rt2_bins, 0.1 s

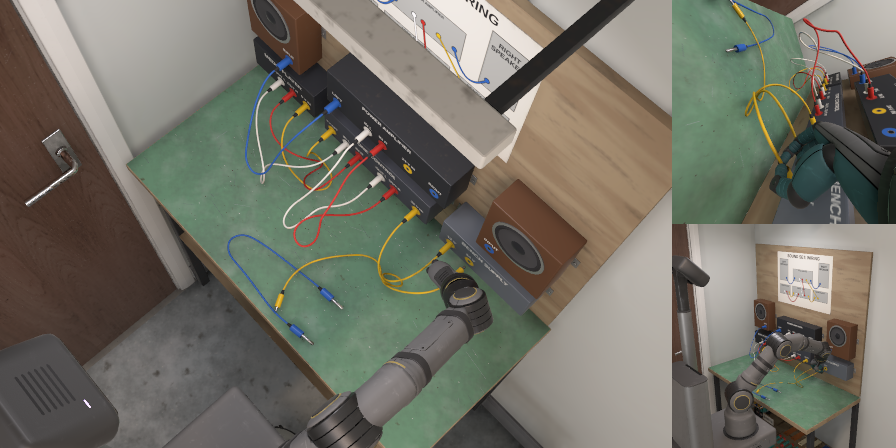R 602 46 115, 41 -10 -91, 9 99 -7, 0, tips 14 32 90, 16 44 92, 5 39 52. Base. Camera 104 -177 1593, 26 28 -92, 74 -67 0

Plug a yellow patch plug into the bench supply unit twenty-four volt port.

0 130 128 128 128 129 130 253 128 128 128 128 128 128 128 128 128 128 128 128
